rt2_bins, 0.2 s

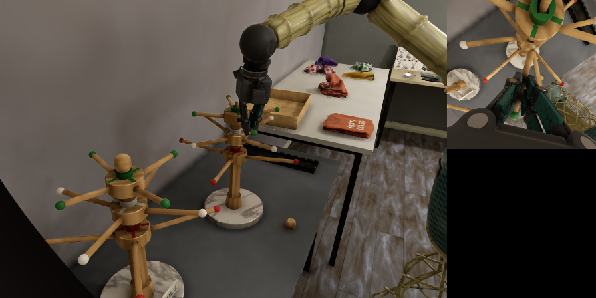R 678 160 396, 10 -13 -99, -74 -68 1, 10. Camera 330 903 756, 44 -76 -47, -86 -51 2

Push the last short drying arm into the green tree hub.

0 134 133 129 128 129 121 254
